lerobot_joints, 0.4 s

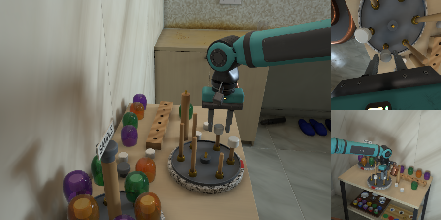R joints 38 -4 112 0 72 56, 491 -331 883, 0 0 -100, 100 -6 0, 40. Camera 620 371 1316, 4 -88 -47, -100 -4 0
{"j1.pos": 37.6, "j2.pos": -3.8, "j3.pos": 112.0, "j4.pos": 0.1, "j5.pos": 71.8, "j6.pos": 55.9, "grip.pos": 36}

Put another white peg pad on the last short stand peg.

{"j1.pos": 39.7, "j2.pos": -2.5, "j3.pos": 107.8, "j4.pos": 0.1, "j5.pos": 74.7, "j6.pos": 53.8, "grip.pos": 36}
